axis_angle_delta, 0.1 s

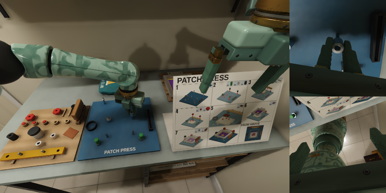R 375 -187 325, 0 -1 -100, 1 -100 1, 110. L 496 67 66, -1 0 -100, -25 -97 0, 19. Base. Camera 175 1 490, 71 1 -71, 2 -100 0

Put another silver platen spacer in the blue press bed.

right position: 0.0 0.0 0.0
left position: -0.1 0.0 -0.6; gripper: 1.3
base: 0.0 0.0 0.0
